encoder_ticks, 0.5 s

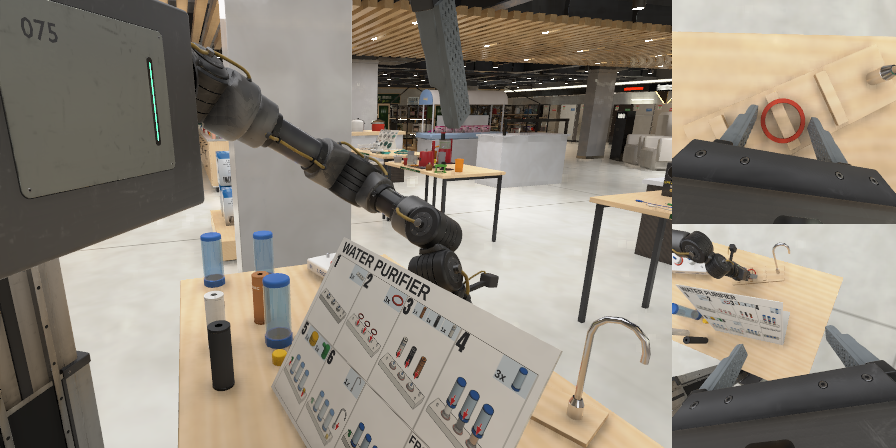R joints 105 33 -70 105 -84 14 -77, 538 -121 485, 21 46 -86, 91 -42 0, 110. L joints 48 44 -73 89 -48 -51 -51, 576 353 30, 47 16 -87, 32 -95 0, 70. Torso joints 845. Base. Camera 476 -378 480, -23 94 -26, 97 24 0
3240,2429,1256,3243,1097,2208,1177,110,2597,2548,1212,3062,1496,1471,1463,70,845,0,0,2048

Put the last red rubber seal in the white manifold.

3240,2429,1256,3243,1097,2208,1178,110,2598,2547,1213,3059,1494,1475,1463,43,845,0,0,2048
